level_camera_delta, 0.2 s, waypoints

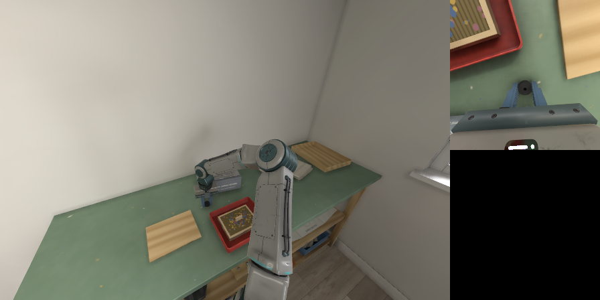R -94 655 578, -1 100 0, -96 -1 -28, 27. Base. Camera 1532, 0 50 87, 100 0 0

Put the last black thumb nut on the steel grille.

R501462500500487500490 B500500500
